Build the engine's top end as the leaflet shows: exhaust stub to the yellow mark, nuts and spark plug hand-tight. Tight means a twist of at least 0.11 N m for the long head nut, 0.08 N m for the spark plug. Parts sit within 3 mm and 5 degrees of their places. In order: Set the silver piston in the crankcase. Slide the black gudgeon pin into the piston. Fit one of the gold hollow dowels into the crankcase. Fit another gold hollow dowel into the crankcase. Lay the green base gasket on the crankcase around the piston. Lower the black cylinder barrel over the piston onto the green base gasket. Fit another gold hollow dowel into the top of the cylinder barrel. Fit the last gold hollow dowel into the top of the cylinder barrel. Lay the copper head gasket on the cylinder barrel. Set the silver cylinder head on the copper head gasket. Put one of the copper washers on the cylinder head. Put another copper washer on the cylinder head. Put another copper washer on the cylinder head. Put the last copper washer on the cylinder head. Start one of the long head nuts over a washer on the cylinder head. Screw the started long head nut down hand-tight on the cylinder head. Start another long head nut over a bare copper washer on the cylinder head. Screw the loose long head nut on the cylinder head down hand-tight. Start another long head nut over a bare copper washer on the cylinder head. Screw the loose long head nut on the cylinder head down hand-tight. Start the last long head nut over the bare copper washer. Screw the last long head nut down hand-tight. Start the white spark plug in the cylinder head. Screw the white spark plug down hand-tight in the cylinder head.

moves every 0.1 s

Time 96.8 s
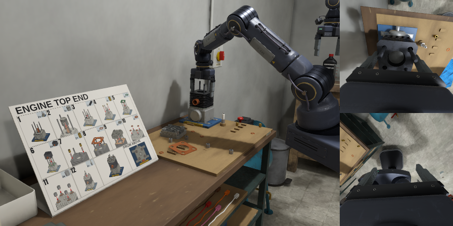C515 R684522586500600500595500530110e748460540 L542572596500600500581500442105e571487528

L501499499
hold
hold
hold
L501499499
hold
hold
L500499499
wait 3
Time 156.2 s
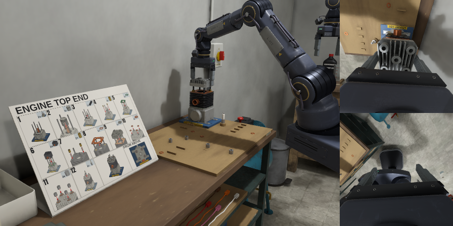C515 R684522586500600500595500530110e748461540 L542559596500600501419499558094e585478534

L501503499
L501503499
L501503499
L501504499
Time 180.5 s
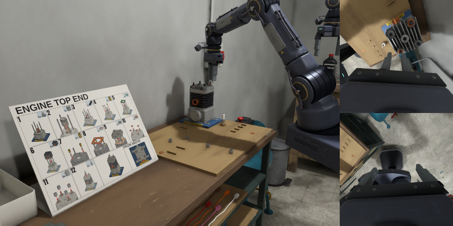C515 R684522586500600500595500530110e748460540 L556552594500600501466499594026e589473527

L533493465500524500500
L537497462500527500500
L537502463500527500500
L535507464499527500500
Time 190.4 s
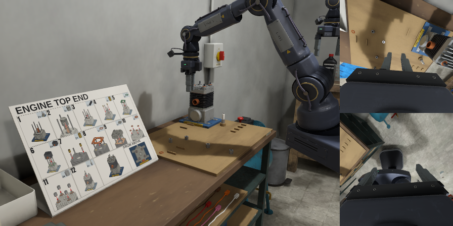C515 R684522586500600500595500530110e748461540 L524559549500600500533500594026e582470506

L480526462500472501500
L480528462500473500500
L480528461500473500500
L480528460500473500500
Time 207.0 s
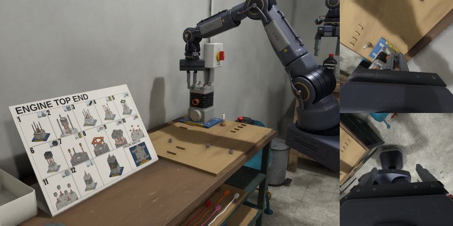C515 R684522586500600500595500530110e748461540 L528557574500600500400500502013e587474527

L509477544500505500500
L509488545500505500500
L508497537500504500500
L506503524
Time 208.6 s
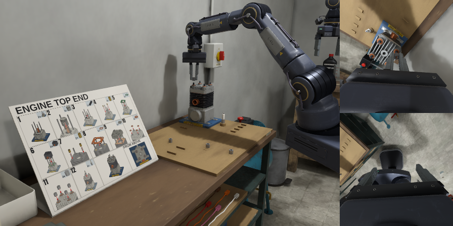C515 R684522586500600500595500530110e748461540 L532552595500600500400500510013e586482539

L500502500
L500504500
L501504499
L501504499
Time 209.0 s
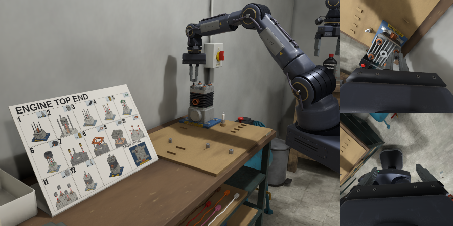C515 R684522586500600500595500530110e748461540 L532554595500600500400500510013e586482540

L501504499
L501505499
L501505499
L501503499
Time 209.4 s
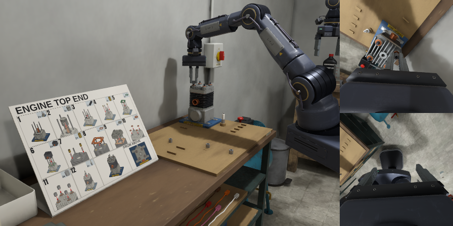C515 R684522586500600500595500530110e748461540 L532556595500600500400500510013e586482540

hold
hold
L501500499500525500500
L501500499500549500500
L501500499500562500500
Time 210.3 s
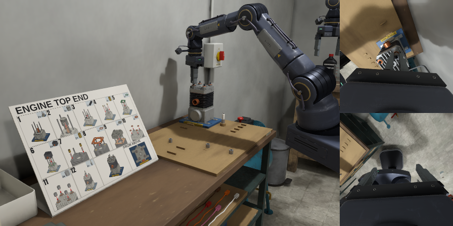C515 R684522586500600500595500530110e748461540 L532556595499600500475500597013e582482535

L500500499499562499500
L500500499500563499500
L500500499500563500500
L500500499500564500500
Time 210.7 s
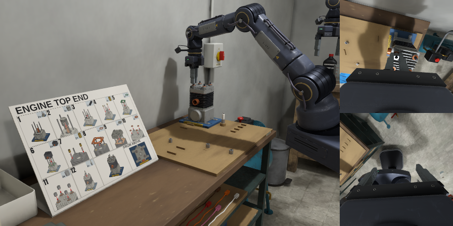C515 R684522586500600500595500530110e748461540 L532556594500600500559500581013e579483533

L500500499500563500500
L500500499500563500500
L500500499500559500500
L500500499500546500500
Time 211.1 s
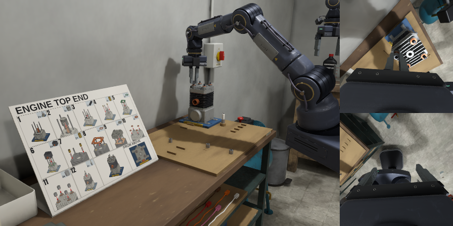C515 R684522586500600500595500530110e748461540 L532556594499600500600501506013e576484530

L500500499500531500500
L500500499499523500500
L501500500499520500500
L501500500500520500500
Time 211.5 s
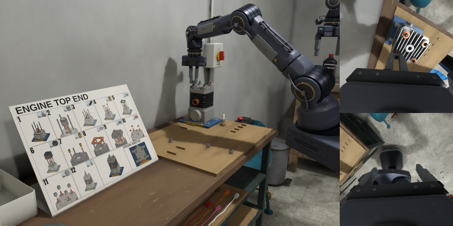C515 R684522586500600500595500530110e748461540 L531556594499600500595500468013e574485530

L501500500500523500500
L500500500500537499500
L500500500500552499500
L500500500500561500500
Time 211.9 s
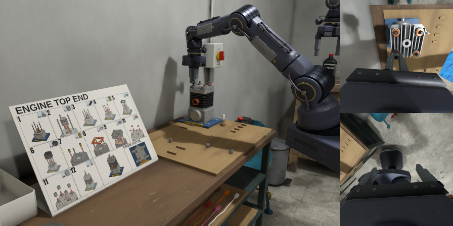C515 R684522586500600500595500530110e748461540 L531556594500600500567500426013e573486529

L501499500500563500500
L501499500500562500500e490507495
L501499500500563500500
L501499500500563499500
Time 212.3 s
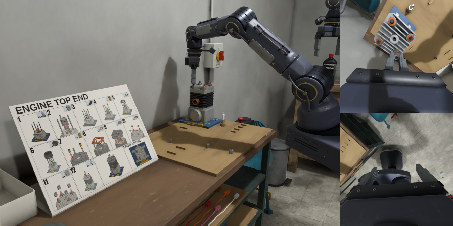C515 R684522586500600500595500530110e748461540 L531557594500600500486500401013e569488526

L501499500499559500510
L501499499500539500509
L501499499500516500500
hold
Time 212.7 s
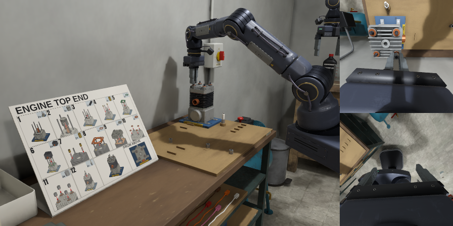C515 R684522586500600500595500530110e748461540 L531557595500600500435500424013e568490525

hold
hold
hold
hold
L501499499500476500500
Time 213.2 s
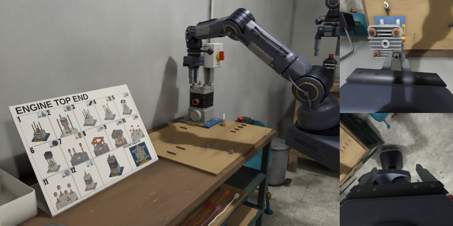C515 R684522586500600500595500530110e748461540 L531557594500600500437500423022e568490525

L501499499500451500500
L501499500500440501500
L501499500500440501500
L501499499501439501500
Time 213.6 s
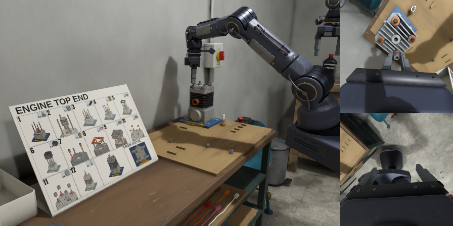C515 R684522586500600500595500530110e748461540 L531557595500600499516499401022e570488527

L501499499501438500500
L501499499500439500500
L501499499500438500500
L501499499500439501500
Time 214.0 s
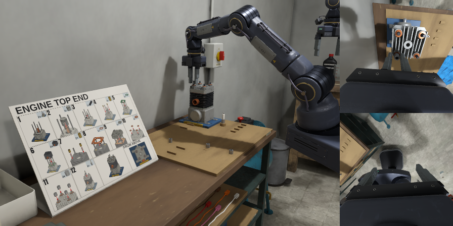C515 R684522586500600500595500530110e748461540 L531557595500600500586500448022e573486529

L501498499500439501500
L501499499500438500500
L501499499500439500500
L501499499500440500500
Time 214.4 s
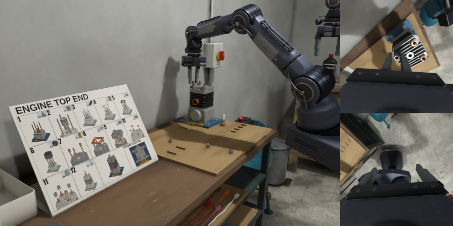C515 R684522586500600500595500530110e748461540 L531557595500600499594500533022e576485532

L501499499500439501500
L501499499500439501500
L501499500500438501500
L501499499501439500500e504499504
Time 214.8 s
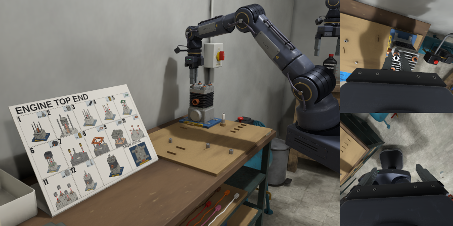C515 R684522586500600500595500530110e748461540 L531557595500600499536501593022e579484534

L501499499501439500500
L501499498500438501500
L501499499500438501500
L501499499500438501500
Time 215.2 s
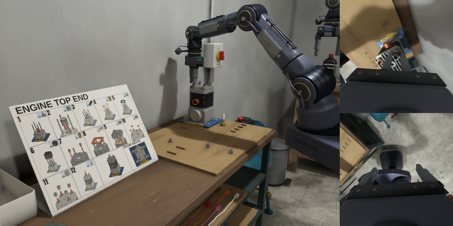C515 R684522586500600500595500530110e748461540 L531557595499600500451500587022e582483536

L501499499501439500500
L501499499501439500500
L501499499500441500478
L502499499500464500500
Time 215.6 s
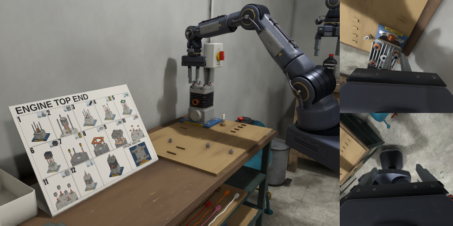C515 R684522586500600500595500530110e748461540 L531557595500600500403500523022e585483539

L501499499500486501500
hold
L501498499500500500500
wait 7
L501497499
hold
hold
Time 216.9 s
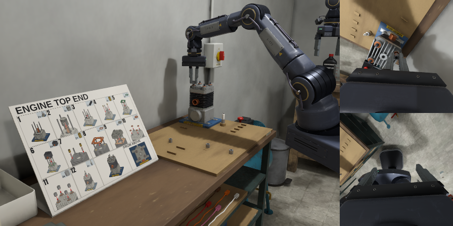C515 R684522586500600500595500530110e748461540 L532557595500600500402500519013e586482540

L501497499500524500500
L501497499500548500500
L501497499500559500500
L501497499500560500500
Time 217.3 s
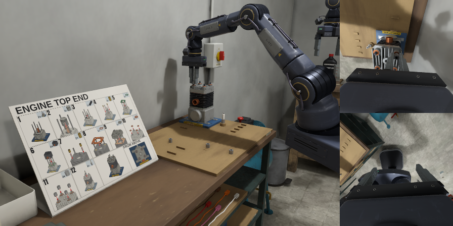C515 R684522586500600500595500530110e748461540 L532557595500600500424500566013e584482538

L501497499500561500500
L501497499500560500500
L501497499500561500500
L501497499499560500500
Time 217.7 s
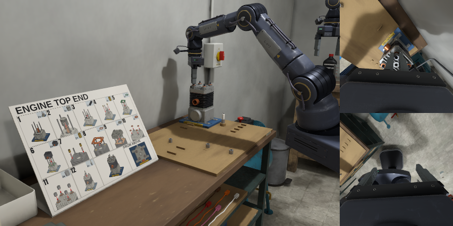C515 R684522586500600500595500530110e748461540 L532557594500600500501500600013e581482535

L501497499499560500500
L501497499499560499500
L501497499500560499500
L501497499500560500500
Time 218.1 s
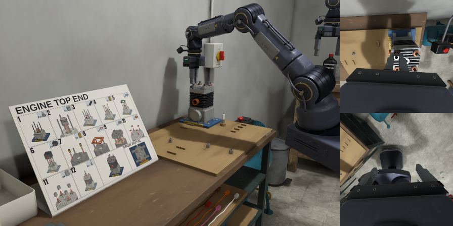C515 R684522586500600500595500530110e748461540 L532557594500600500576500565013e578484532

L501497499500560500500
L501497499500560500500
L501497499500560500500
L501497499500560500500
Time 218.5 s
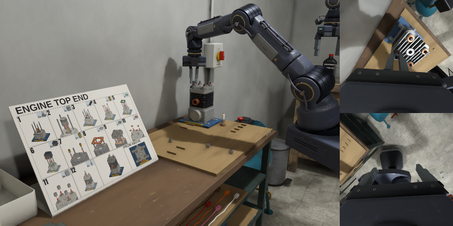C515 R684522586500600500595500530110e748461540 L532557594500600500599500486013e575485530

L501497499500562500500
L501497499500561500500e490506495
L501497499499561500500
L501497499499559500500
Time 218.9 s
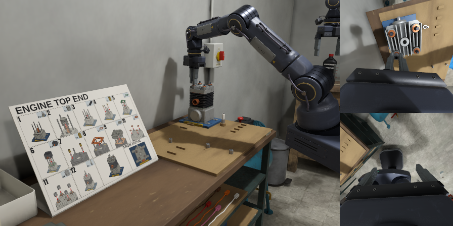C515 R684522586500600500595500530110e748461540 L531557594500600500553500415013e572486528

L501497499500560500500
L501497499500561500500
L501497499500559499500
L501496499499557499510
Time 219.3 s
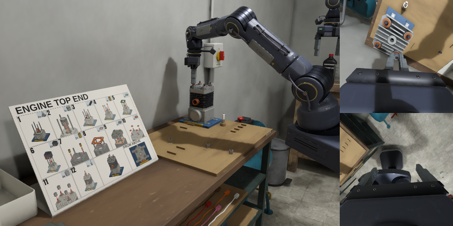C515 R684522586500600500595500530110e748461540 L531557594500600500471500404013e569488526

L501497499500536500509
L501497499500515500500
hold
hold
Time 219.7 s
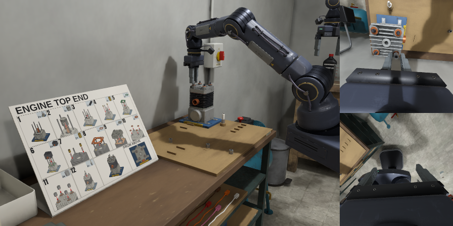C515 R684522586500600500595500530110e748461540 L531556594500600500442500419022e568489526

L502500499500500500500
hold
hold
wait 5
L501500499
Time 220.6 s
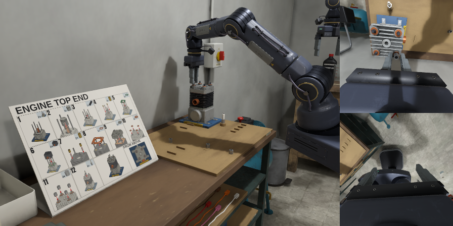C515 R684522586500600500595500530110e748461540 L532556594500600500442500419022e568489525

hold
hold
hold
L501499500500476500500
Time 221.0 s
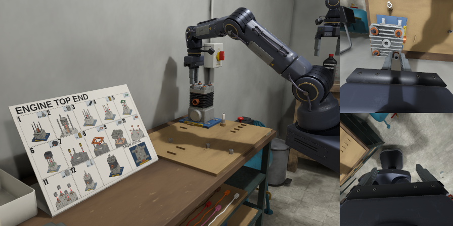C515 R684522586500600500595500530110e748461540 L532557594500600500442500419022e568489525

L501499500500452501500
L501499500500440501500
L501498499500438501500
L501498499501439500500
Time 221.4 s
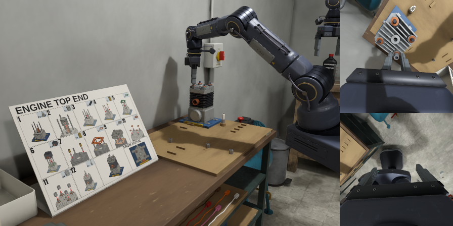C515 R684522586500600500595500530110e748461540 L531557594500600499514499401022e571487527

L501499499501439500500
L502499499500439500500
L502499499500439500500
L501499499500438501500
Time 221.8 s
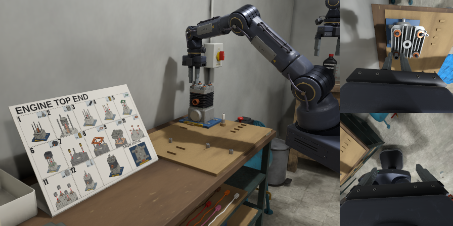C515 R684522586500600500595500530110e748461540 L532556595500600500585500447022e574485529

L501499499500438501500
L501499499500438500500e504499505
L501499499500439500500
L500499499500438500500
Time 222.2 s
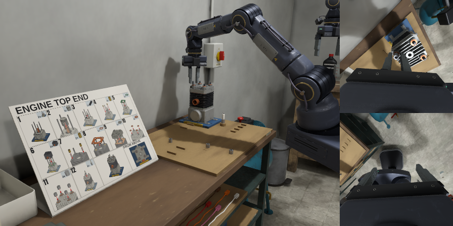C515 R684522586500600500595500530110e748461540 L532557594500600500595500531022e576484531

L501499500500439501500
L501499499500439501500
L502499499500438500500
L501499499501439500500
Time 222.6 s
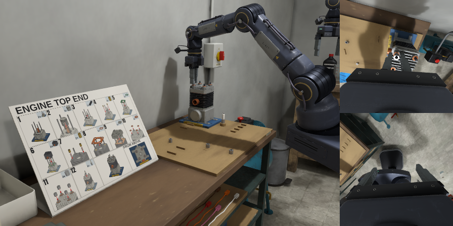C515 R684522586500600500595500530110e748461540 L532557594500600499538501592022e579483534

L501499499501438501500
L501499499500439501500
L501499499500438500500
L501499499500439500500
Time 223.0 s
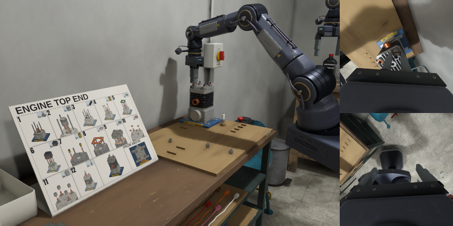C515 R684522586500600500595500530110e748461540 L532557595500600500453500588022e582483537

L501499499500439501500
L501499499500438501500
L501499499500443501478
L501499499500464500500
